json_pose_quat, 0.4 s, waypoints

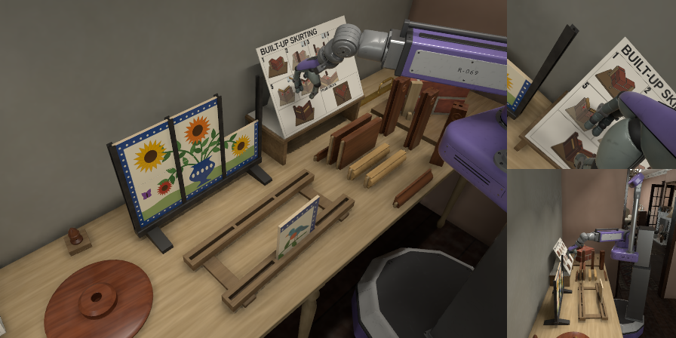R 484 415 281, 4 -6 -100, 94 34 1, 34, tips 15 23 122, 24 72 122, 6 72 123, -9 32 78, -18 32 70. Base. Camera -403 978 904, 68 -30 -68, -40 -92 0
{"arm": {"position": [0.484, 0.415, 0.281], "rotation": [0.032, 0.574, 0.818, -0.015], "gripper": 0.034, "thumb": [0.015, 0.023, 0.122], "index": [0.024, 0.072, 0.122], "middle": [0.006, 0.072, 0.123], "ring": [-0.009, 0.032, 0.078], "little": [-0.018, 0.032, 0.070]}, "base": [0.000, 0.000, 0.000]}

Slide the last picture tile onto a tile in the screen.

{"arm": {"position": [0.358, 0.487, 0.257], "rotation": [0.031, 0.583, 0.812, -0.020], "index": [0.024, 0.073, 0.123], "ring": [-0.008, 0.031, 0.077]}}
